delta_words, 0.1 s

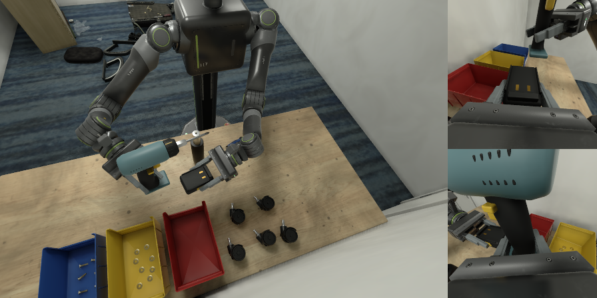R -168 556 194, 75 37 -55, -60 0 -80, 43. L -43 633 238, -83 31 -46, -49 -1 87, 63. Camera 841, 6 87 49, 100 -6 0

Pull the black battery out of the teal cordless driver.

R left 55 down 28 near 1 cw 3 tipright 1 close 9 L right 5 up 37 away 22 tipnear 2 cw 7 tipleft 5 close 10
